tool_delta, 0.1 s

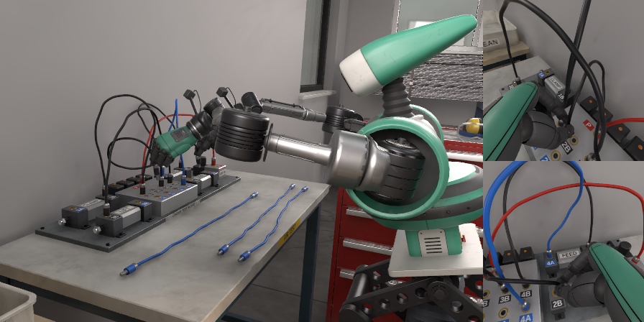R -122 266 1326, -44 81 -38, -60 5 80, 0, tips 14 41 125, 16 54 126, 6 45 63, -10 43 56, -22 42 51. L -224 269 1172, -44 79 42, 68 -1 73, 0, tips 16 -38 125, 16 -56 127, 6 -43 70, -10 -41 62, -22 -40 56. Base. Camera 413, 1 21 98, 100 -5 0

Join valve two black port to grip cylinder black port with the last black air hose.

R502509517496504497500t505532484i507465481m500500500r500500500l500500501 L504501519502511502500t500491497i502511497m500500500r500500500l500500500 B500500500
